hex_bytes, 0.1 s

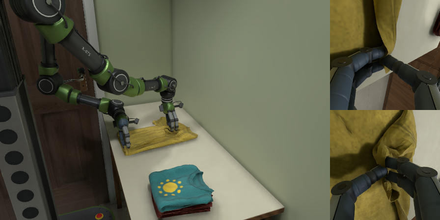R 30 612 1168, 22 82 -53, 31 -57 -76, 0, tips 0 -6 141, 12 6 144, -12 6 144. L -183 619 1020, 27 71 -65, 27 -70 -66, 0, tips 0 4 142, 12 -8 145, -12 -7 144. Base. Camera 649, -1 40 92, 100 2 0

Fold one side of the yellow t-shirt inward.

800800800800800800FFF8008008008008008008008008007F980780F800800800FFF800800800800800800800800800800800800
